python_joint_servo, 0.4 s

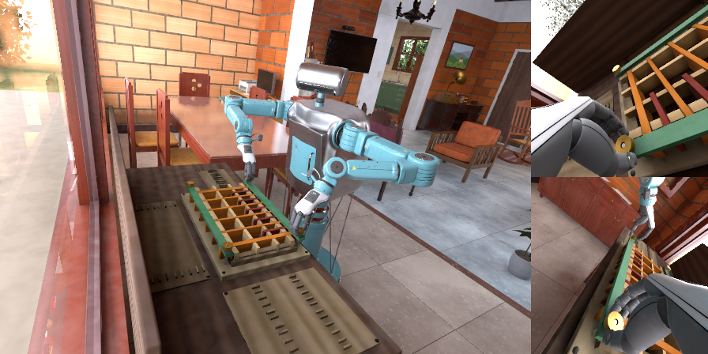R joints 103 25 -97 109 85 -47 6, 448 33 72, 0 -1 -100, 19 98 -1, 23, tips 15 28 124, 24 66 125, 7 66 125. L joints 103 97 -97 127 55 -62 59, 448 446 72, -1 -1 -100, -95 -33 1, 23, tips 16 -28 124, 24 -66 125, 7 -65 125. Torso joints 206. Base. Camera 972 1068 586, -47 -79 -40, -88 46 13
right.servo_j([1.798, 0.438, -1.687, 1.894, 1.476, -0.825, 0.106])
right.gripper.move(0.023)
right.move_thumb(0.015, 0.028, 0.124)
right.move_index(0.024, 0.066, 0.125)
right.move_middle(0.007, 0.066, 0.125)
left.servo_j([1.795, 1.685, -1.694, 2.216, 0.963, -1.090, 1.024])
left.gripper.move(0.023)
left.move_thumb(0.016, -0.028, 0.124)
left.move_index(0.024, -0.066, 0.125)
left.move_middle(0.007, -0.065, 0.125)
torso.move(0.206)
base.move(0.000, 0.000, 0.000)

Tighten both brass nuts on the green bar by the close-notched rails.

right.servo_j([1.784, 0.375, -1.682, 2.083, 0.925, -1.157, 1.141])
right.gripper.move(0.008)
right.move_thumb(0.016, 0.036, 0.123)
right.move_index(0.023, 0.061, 0.124)
right.move_middle(0.006, 0.061, 0.123)
left.servo_j([1.796, 1.723, -1.685, 1.999, 1.563, -0.833, -0.067])
left.gripper.move(0.008)
left.move_thumb(0.014, -0.037, 0.122)
left.move_index(0.023, -0.061, 0.124)
left.move_middle(0.007, -0.061, 0.123)
